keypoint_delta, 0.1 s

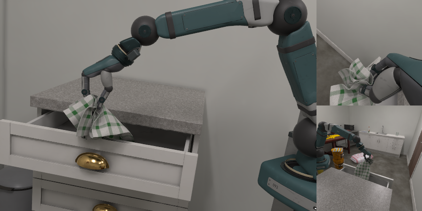R -145 225 819, 0 100 -7, -99 1 12, 0, tips 18 34 123, 22 51 124, 4 46 125. Camera 1200, 3 25 97, 99 -12 0

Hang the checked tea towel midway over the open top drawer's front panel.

R496539469499499501499499499t501531485i498483491m501489492
